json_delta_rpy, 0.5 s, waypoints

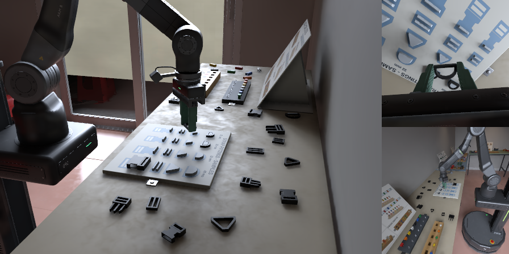R 507 35 67, 0 0 -100, -63 78 0, 40. Base. Camera 737 -823 457, -23 88 -41, 97 25 0

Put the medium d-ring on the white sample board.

{"arm": {"position": {"x": 40.8, "y": -73.3, "z": -20.4}, "rotation": {"roll": -0.1, "pitch": -0.3, "yaw": -37.6}, "grip": 0.27}}
